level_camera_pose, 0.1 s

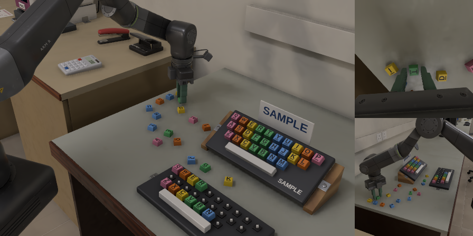R 16 634 1155, 0 100 0, 28 0 -96, 30. Base. Camera 654, 0 53 85, 100 0 0
R504658539500600500528500404030 B500500500

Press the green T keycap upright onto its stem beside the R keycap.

R504659539
